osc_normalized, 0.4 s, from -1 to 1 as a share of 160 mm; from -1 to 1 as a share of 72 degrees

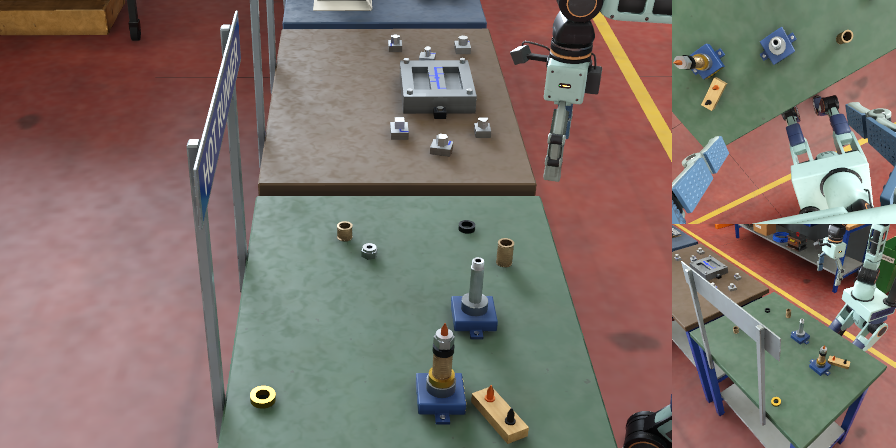R 418 104 373, 0 0 -100, 0 -100 0, 138. Base. Camera 352 1578 1179, 24 -80 -55, -96 -29 -1

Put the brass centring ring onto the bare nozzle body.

[0.000, 0.000, 0.000, 0.000, 0.000, 0.000, -1.00, 0.391, -0.045, 0.136]
